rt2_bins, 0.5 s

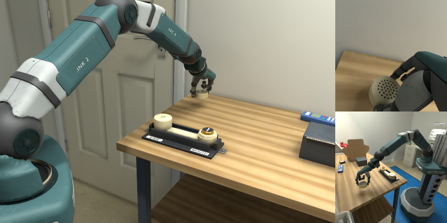R 699 399 67, 0 33 -94, 99 13 4, 33, tips 15 14 124, 15 82 126, 7 43 64. Base. Camera 106 -577 480, 39 83 -40, 91 -42 1

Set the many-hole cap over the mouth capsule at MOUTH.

0 88 44 156 127 128 107 207 128 128 128 128 128 128 128 129 128 128 128 128
